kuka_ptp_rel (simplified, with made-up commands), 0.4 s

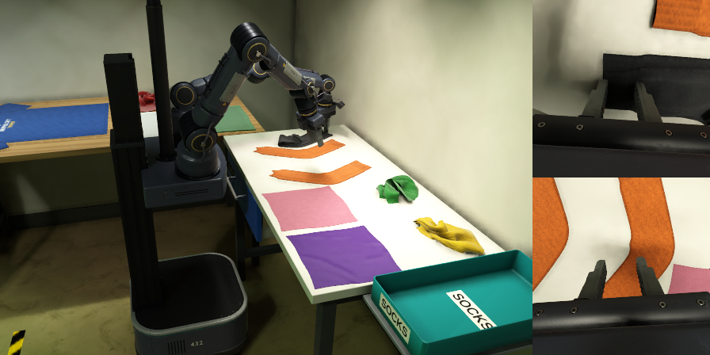R joints -4 27 9 107 -39 35 24, 505 -140 932, 33 9 -94, 25 -97 0, 39. L joints 5 75 9 29 -30 77 -59, 691 232 817, 0 0 -100, -89 -45 0, 35. Torso joints 486. Base. Camera -124 -1621 1568, 25 86 -44, 96 -28 1

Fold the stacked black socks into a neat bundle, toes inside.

L: PTP_REL {A1 0.00, A2 -1.53, A3 -0.10, A4 3.39, A5 -0.10, A6 -1.76, A7 1.12}
L: GRIP(24.7)
